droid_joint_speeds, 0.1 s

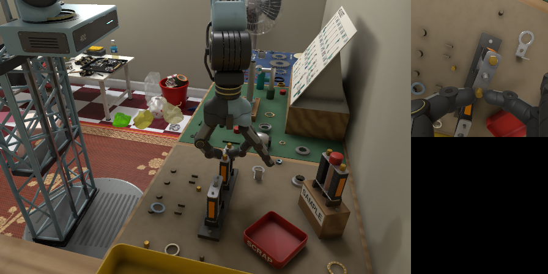R joints -12 62 -49 111 71 45 -89, 610 -263 883, 0 0 -100, 99 16 0, 13, tips 0 -19 158, 30 108 170, 0 17 160, -30 110 168. Torso joints 620. Base. Camera 634 -916 1359, -10 84 -54, 99 12 0

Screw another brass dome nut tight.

[0.11, -0.11, 0.18, 0.03, -0.10, -0.16, -1.64, 0.94, 0.000, 0.045, -0.001, 0.000, 0.099, -0.073, 0.000, -0.029, 0.001, 0.000, 0.071, -0.067, 0.006, 0.000, 0.000, 0.00]
